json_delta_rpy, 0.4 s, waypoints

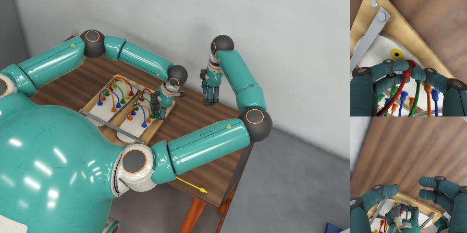R 537 -271 935, -2 -1 -100, -82 -57 2, 32, tips 0 -25 129, 12 24 131, -12 24 131. L 467 -106 816, 0 25 -97, -73 -66 -17, 0, tips 0 11 128, 12 -8 130, -12 -4 130. Base. Camera -280 -398 1752, 62 17 -76, 43 -89 15

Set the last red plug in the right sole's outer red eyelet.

{"right": {"position": {"x": 0.2, "y": -0.3, "z": -0.3}, "grip": 0.26, "thumb": {"thumb_x": 0.0, "thumb_y": -0.1, "thumb_z": -0.1}, "index": {"index_x": 0.0, "index_y": 0.1, "index_z": -0.1}, "middle": {"middle_x": 0.0, "middle_y": 0.1, "middle_z": -0.1}}, "left": {"position": {"x": 0.2, "y": -1.4, "z": -8.4}, "rotation": {"roll": 0.1, "pitch": 0.0, "yaw": 0.0}, "thumb": {"thumb_x": 0.0, "thumb_y": -4.8, "thumb_z": -2.6}, "index": {"index_x": 0.0, "index_y": 5.9, "index_z": -2.8}, "middle": {"middle_x": 0.0, "middle_y": 3.3, "middle_z": -1.8}}, "base": {"forward": -0.1, "left": -0.2, "turn_left": 0.0}}
